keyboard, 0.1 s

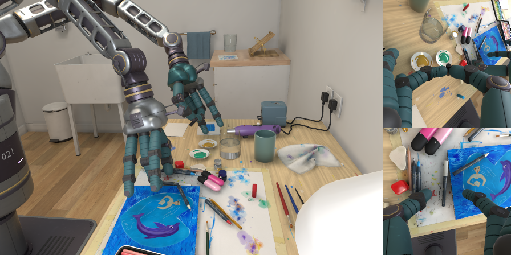R -109 472 781, 23 94 -24, -19 -20 -96, 78, tips 0 -55 232, 37 164 206, 0 52 234, -37 164 206. L -4 395 1025, 23 72 -66, -53 -48 -70, 3, tips 0 20 209, 37 -128 231, 0 -12 211, -37 -128 231. Camera 514, -2 38 92, 100 4 0

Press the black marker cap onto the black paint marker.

R> a1 r2 s4 L> d6 r5 s7 q3 j5 x3 thumb 0 -2 -1 index 0 1 0 ring 0 1 0
